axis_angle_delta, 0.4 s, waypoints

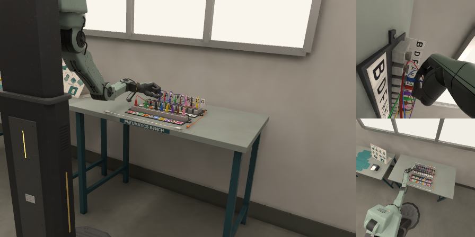R 853 -101 936, 11 -92 -37, 98 2 22, 0, tips 19 47 127, 25 65 130, 8 54 76, -13 51 67. Base. Camera -903 -838 1400, 90 31 -31, 34 -94 7

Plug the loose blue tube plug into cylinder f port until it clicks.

position: -0.3 -0.1 0.0; rotation: -0.32 0.95 0.03 1.4; gripper: 0.1; thumb: 0.5 1.3 -0.7; index: 0.3 -1.4 -0.9; middle: 0.0 0.0 0.3; ring: 0.0 0.0 0.3
base: 0.0 0.0 0.0
